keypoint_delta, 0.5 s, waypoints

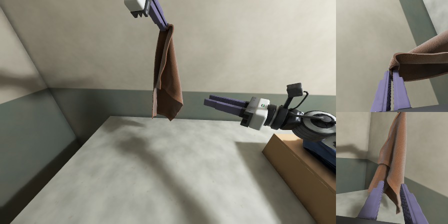R 159 183 382, -76 4 65, 65 0 76, 36. L -19 -59 533, 36 50 79, -21 87 -45, 6. Base. Head 6 32. Camera 1357, 0 52 85, 100 0 0

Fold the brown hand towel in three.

R476491495508502512505502503 L499500500500504498502496502 B500500500
